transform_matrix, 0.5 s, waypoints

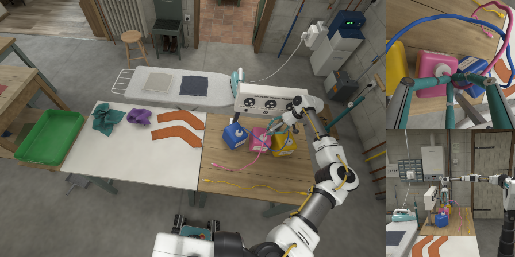R 666 -349 203, -5 41 -91, 32 87 37, 4, tips 0 -7 198, 10 3 200, -8 3 199. Base. Camera 49 0 1144, 52 8 -85, 15 -99 -1
matrix: -0.945 0.324 -0.048 0.666 0.277 0.869 0.411 -0.349 0.175 0.375 -0.911 0.203; gripper: 0.004; thumb: 0.000 -0.007 0.198; index: 0.010 0.003 0.200; middle: -0.008 0.003 0.199
base: 0.000 0.000 0.000

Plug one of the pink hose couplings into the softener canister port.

matrix: -0.945 0.324 -0.046 0.666 0.279 0.869 0.408 -0.350 0.172 0.373 -0.912 0.197; gripper: 0.000; thumb: 0.000 -0.006 0.197; index: 0.002 0.001 0.197; middle: -0.001 0.001 0.197
base: 0.000 0.001 0.000
